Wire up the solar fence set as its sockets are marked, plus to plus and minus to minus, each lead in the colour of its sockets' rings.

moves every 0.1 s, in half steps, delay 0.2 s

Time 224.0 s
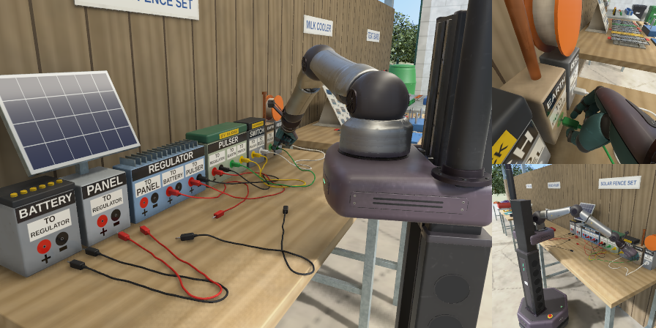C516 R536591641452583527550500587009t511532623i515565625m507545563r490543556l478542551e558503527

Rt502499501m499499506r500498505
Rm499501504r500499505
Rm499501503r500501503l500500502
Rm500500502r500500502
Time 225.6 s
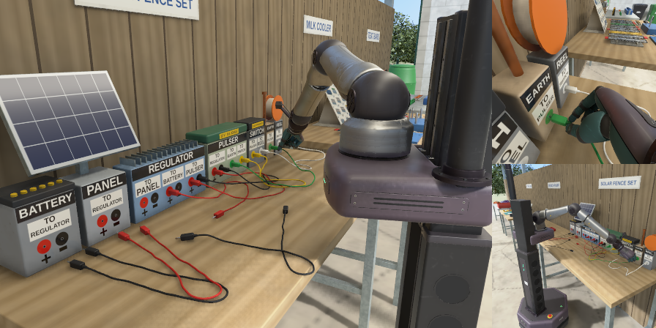C516 R540591639450582529549500587000t514539625i516557626m506543574r490540566l478539559e564501527

R474496506m500500497r500500497l501501497
R468496508t505528487i505474487m500500497r500500497
R462496507t505522491i504479491m500500497r500500497l500500498
Rt505517494i503485494m500500497r500500497l500500498
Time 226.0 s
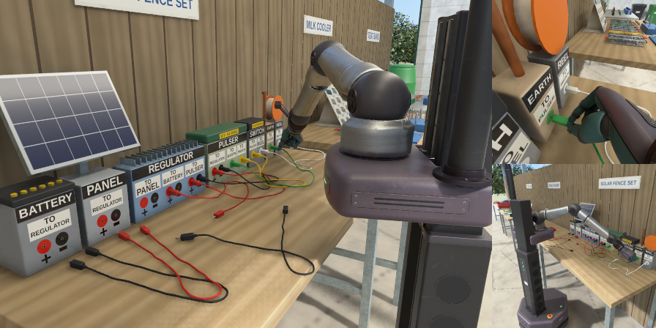C516 R540591639450582529550500587000t512542624i516555625m506544571r490540563l479539557e562501527

Rt505511497i502490497m500500497r500501498
Rt504508498i501493498m500500499r500502500
hold
Rm500500502r499500502l500500502
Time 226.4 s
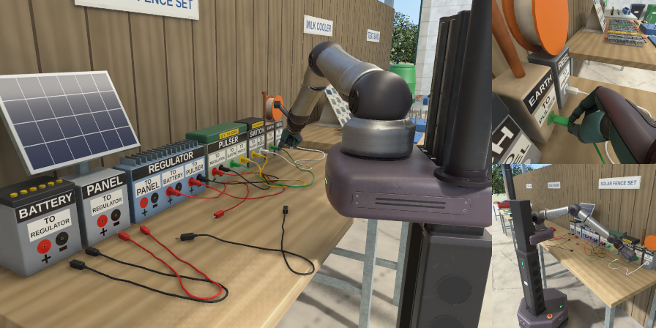C516 R539591640451582529551500586000t511542624i516556626m506544567r490540559l479540554e560502526

Rm500500502
R462498507m500500502
R458496508r500500501
R456496509m500500501
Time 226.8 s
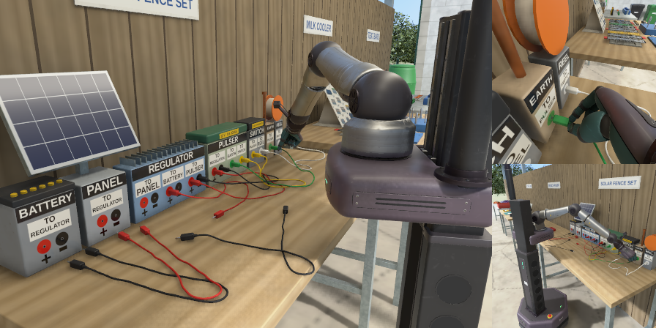C516 R539591640451582529551500586000t512542624i516557626m506544569r490541561l478540556e560502526

R455496508
hold
hold
R452496510
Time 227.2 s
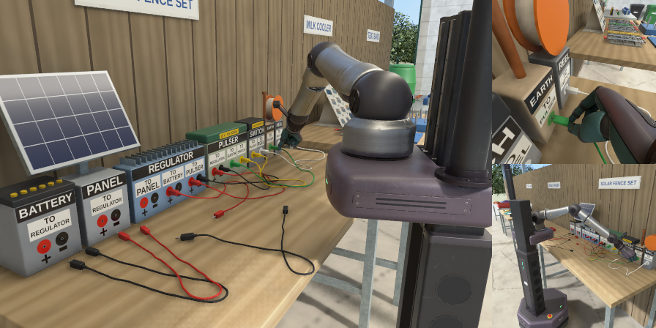C516 R539591640452583529551500586000t511542624i516557626m506544570r490541562l478540556e559502526

R447496511
hold
R447496511
hold
hold
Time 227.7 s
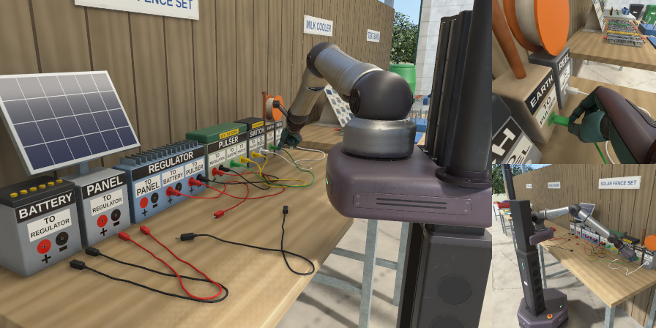C516 R539591640452583529551500586000t511542624i516557626m506544570r490541562l478540556e558503526

R443496512
R440496515
hold
hold
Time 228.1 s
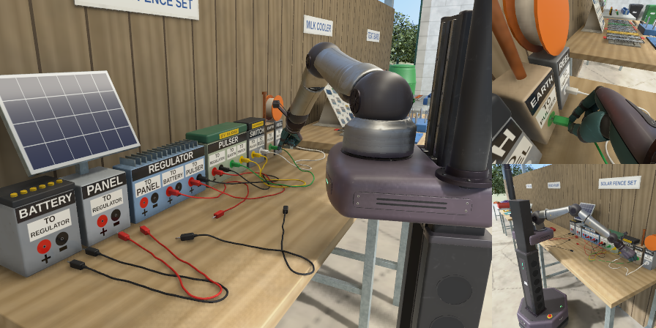C516 R539591640452583529552500586000t511542624i516557626m506544570r490541562l478540556e558503526

hold
R452496510
R464496506
R474496500
R482498497
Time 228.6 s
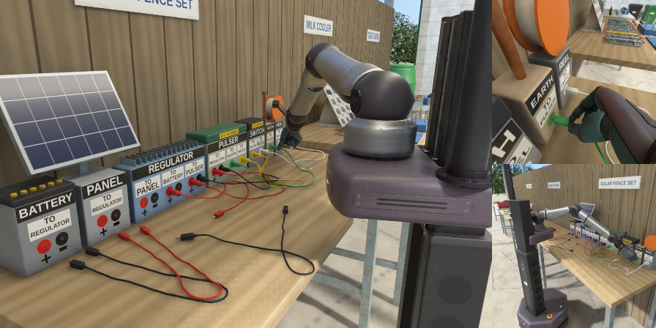C516 R539591640452583529552500585000t511542624i516557626m506544570r490541562l478540556e558503526

R483498495
R482498496
hold
hold
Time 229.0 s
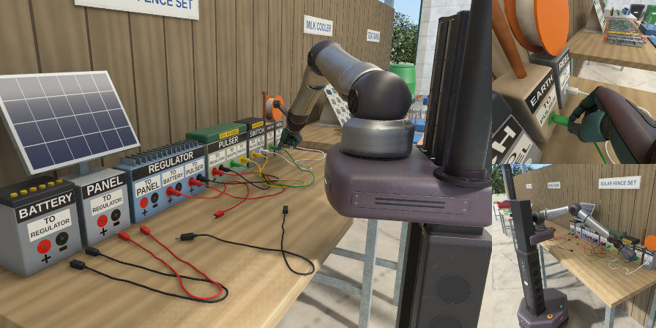C516 R539591639451582529551500586000t512543624i516558626m506544570r490541562l478540556e560501526

hold
R477496500
R472496500
R467496500
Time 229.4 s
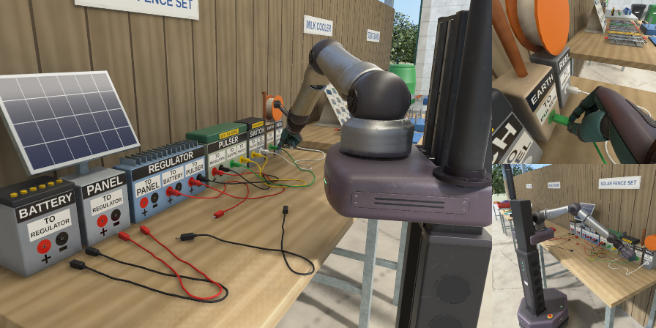C516 R539591639451582529550500586000t513543624i516558626m506544570r490541562l478540556e561500526

R463496504
R461496505
R461498506
hold
